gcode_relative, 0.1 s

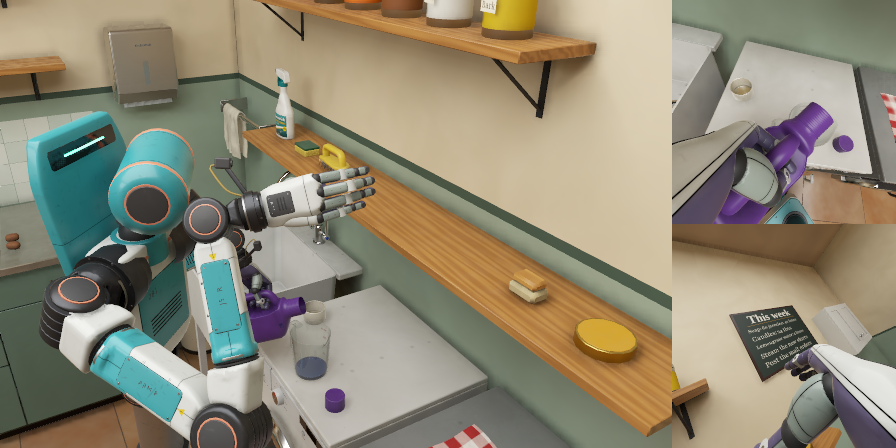R 435 -12 842, 52 85 -8, 79 -44 43, 93, tips 15 -10 122, 21 103 119, 4 105 123, -13 105 119, -28 101 98. L 86 441 231, 35 -66 -67, -30 -75 59, 0, tips 16 -52 115, 24 -49 118, 6 -37 107, -12 -33 98, -21 -42 100. Camera 665 -872 1202, -24 86 -44, 96 27 0

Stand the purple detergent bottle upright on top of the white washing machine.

G4 P0
